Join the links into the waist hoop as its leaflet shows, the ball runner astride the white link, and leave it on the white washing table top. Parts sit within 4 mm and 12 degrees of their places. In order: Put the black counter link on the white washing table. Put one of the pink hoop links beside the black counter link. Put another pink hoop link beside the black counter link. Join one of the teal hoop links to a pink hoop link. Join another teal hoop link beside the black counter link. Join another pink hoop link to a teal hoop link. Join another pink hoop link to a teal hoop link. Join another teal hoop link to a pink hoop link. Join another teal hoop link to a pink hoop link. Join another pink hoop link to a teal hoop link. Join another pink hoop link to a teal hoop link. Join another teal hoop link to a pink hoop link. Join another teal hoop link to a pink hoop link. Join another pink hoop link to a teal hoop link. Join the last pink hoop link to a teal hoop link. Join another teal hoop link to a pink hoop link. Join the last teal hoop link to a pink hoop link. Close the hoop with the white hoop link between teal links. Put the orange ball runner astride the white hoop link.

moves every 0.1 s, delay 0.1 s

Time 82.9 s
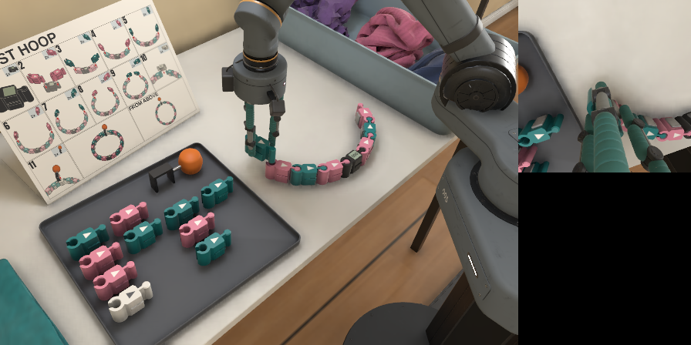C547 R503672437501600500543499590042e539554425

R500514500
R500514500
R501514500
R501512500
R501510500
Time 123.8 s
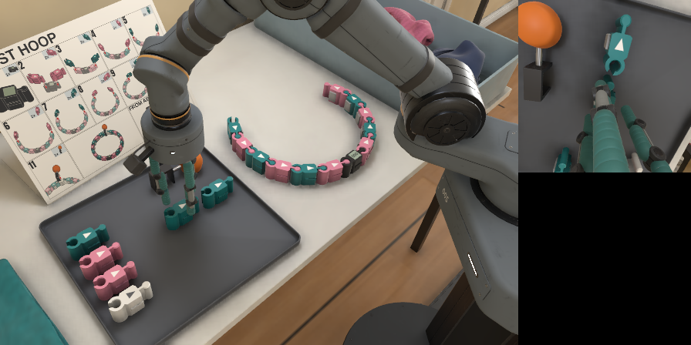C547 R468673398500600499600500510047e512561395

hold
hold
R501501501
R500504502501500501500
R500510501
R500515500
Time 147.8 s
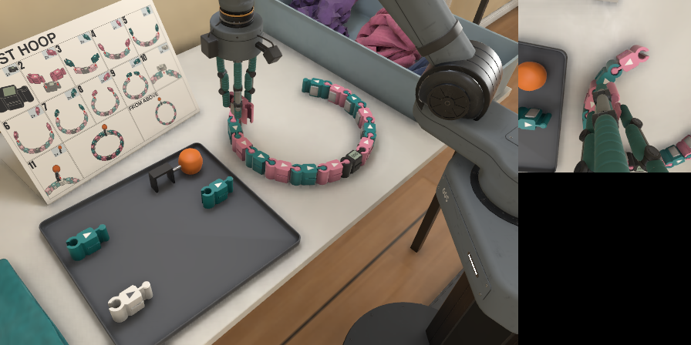C547 R497660462501600498475502597037e537555433

R536501552500472500500
R536504551500473499500
R536507551500473499500
R536510551501472500500
R535511550500472500500
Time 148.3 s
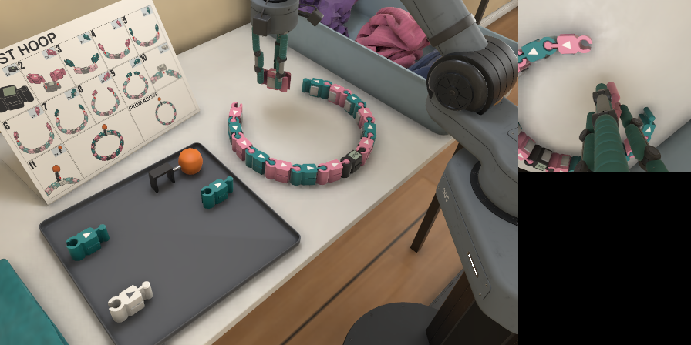C547 R514663488502600499435502576037e548561450

R531511544500476500500
R524510535501481500500
R515511523501487500500
R508511512501493500500
R503511505
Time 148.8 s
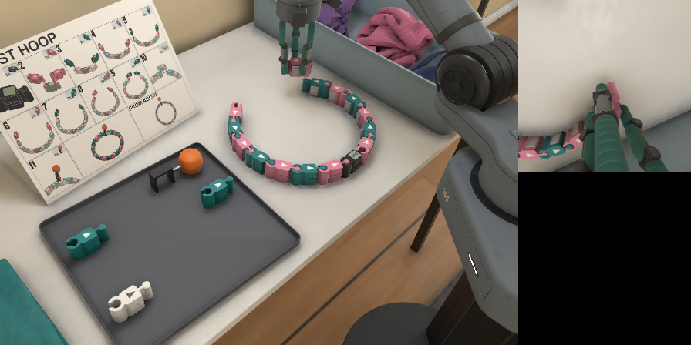C547 R525669504502600499415502552037e554570461

R501508501
hold
hold
R500500500500499500500
R500500500
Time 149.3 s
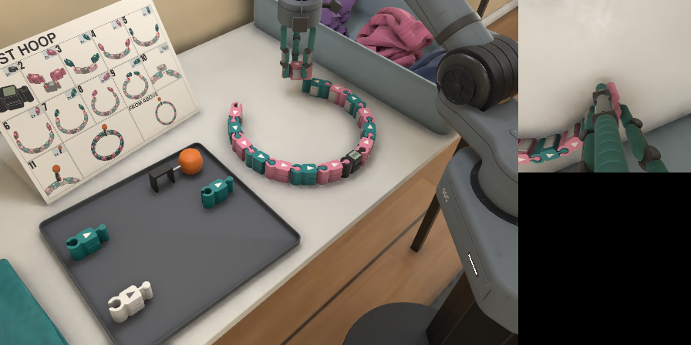C547 R525671504502600499414502551037e554571462

hold
hold
R500501501500501500500
R501502501
R501505501
R500507500
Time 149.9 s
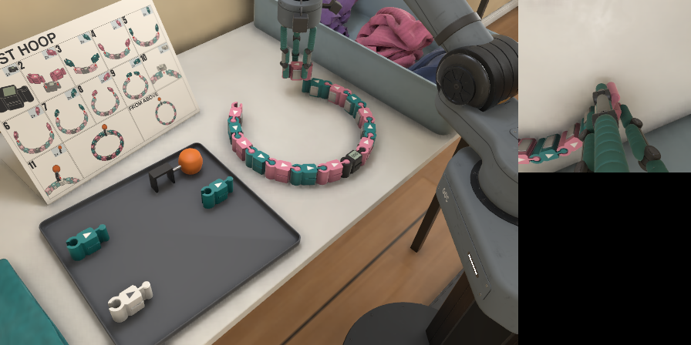C547 R525672505502600499415502552037e554572462

R500510500
R500513500
R500515500
R500515500
R500514499
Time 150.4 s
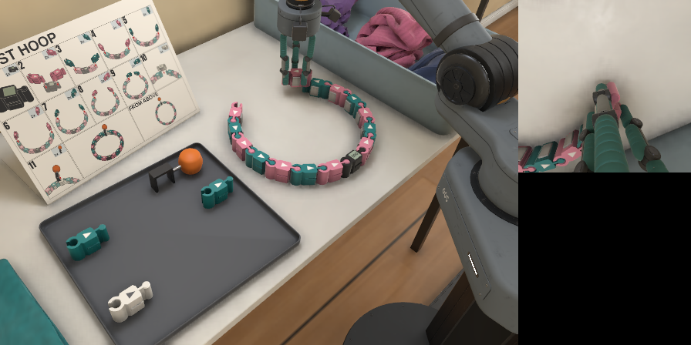C547 R525678505502600499415502552037e553575464

R499512500
R499508500
R500506500
hold
hold
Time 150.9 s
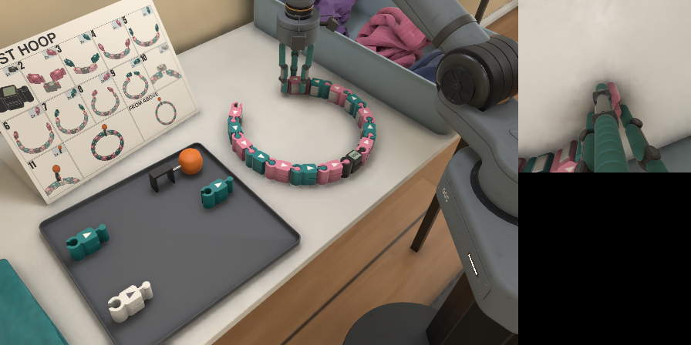C547 R525683505502600499415502552037e552577464

R500501500500500500510
R500501500500500500508
hold
hold
R500498501
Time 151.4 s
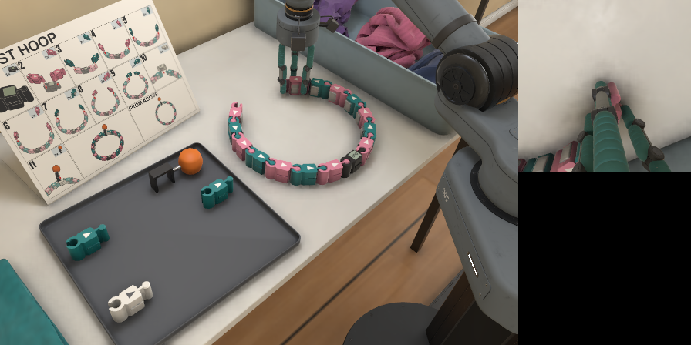C547 R525683505502600499415502552045e552577464

R500495500
R500492500
R500485499499500500500
R499478498
R494475494
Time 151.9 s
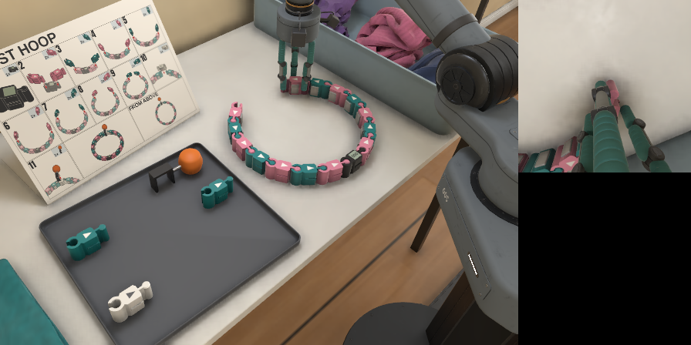C547 R525678505502600499415502552045e553574463

R488476485500500501508
R478480473500501501500
R470483463500501501500
R463487456500501501500
R460490453500501502500
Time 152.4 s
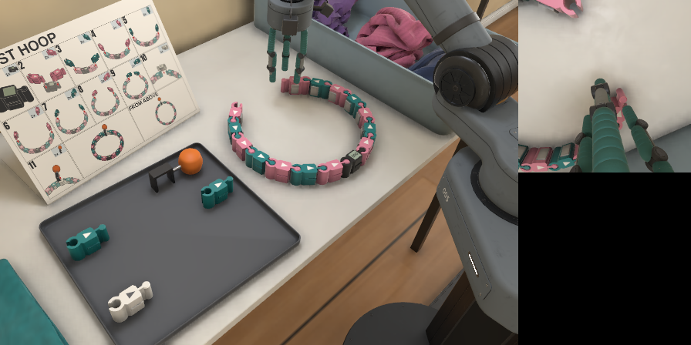C547 R515667491500600499415500553053e547563451

R460492451499502502500
R460494451499502502500
R460497452500501502500
R460499452500501502500
R460499451500501502500
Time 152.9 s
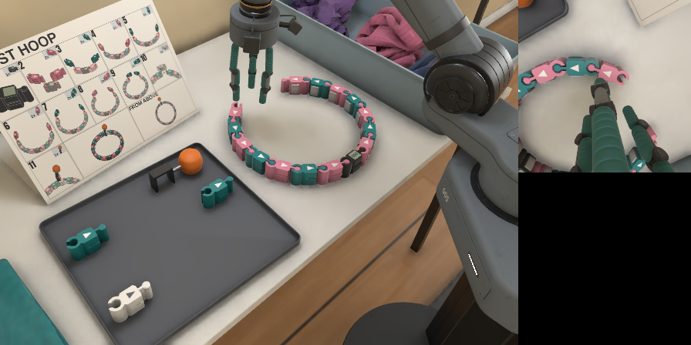C547 R492663462496600500417496555053e536558435

R460499451499502503500
R460500451
R460500452500501502500
R459500451500501503500
R459499451500501503500
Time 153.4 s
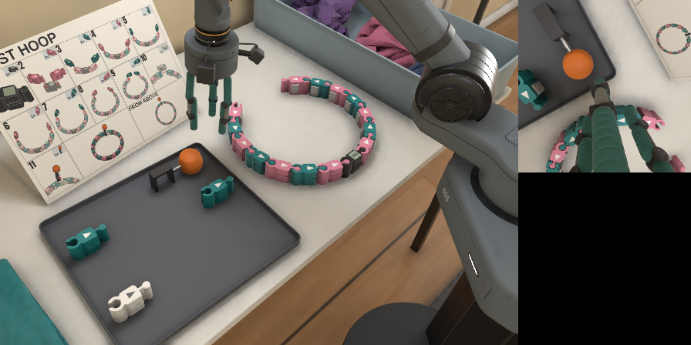C547 R471663435492600499419494558053e524558419

R460498452500501503500
R460499452500502503500
R460500452
R460500452500501502500
R460502452500501503500
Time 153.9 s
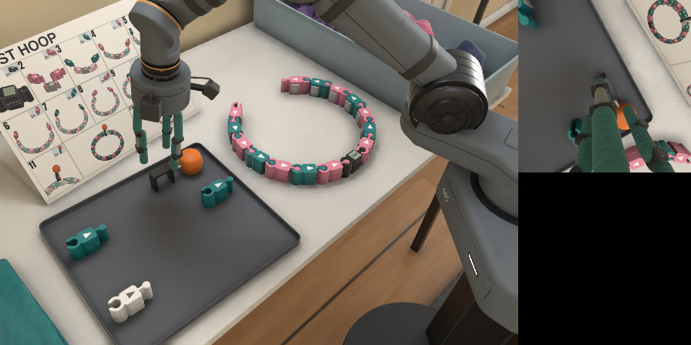C547 R452663411489599500420491560053e511564402

R459506451500501504500
R459509452500502503500
R460510453500502503500
R466510459500501503500
R473509468
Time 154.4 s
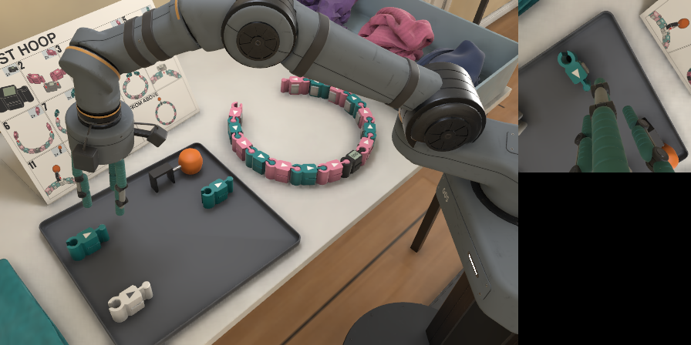C547 R431667385485599500423488562053e499580384

R482509480500500502500
R489511489
R494509497
R497506499500500501500
R498503500
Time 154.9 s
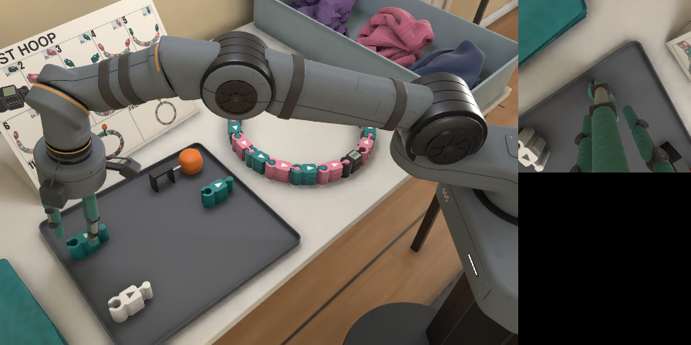C547 R424672377483599500423487562053e495589378

hold
hold
hold
R498509500
R496519499501501500500
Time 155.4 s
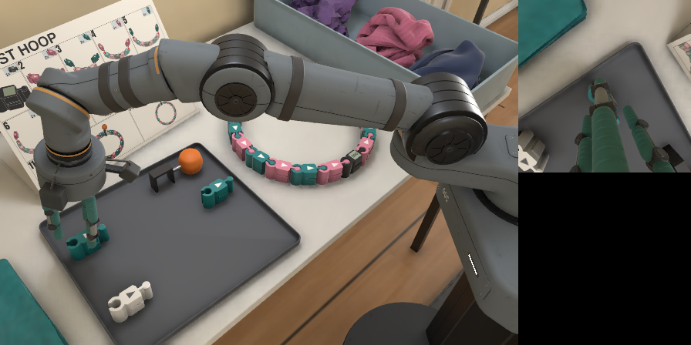C547 R424673377483598500423486562053e495590378

R496523499
R496520499
R498511501500500501500
R499503501500500501479
hold
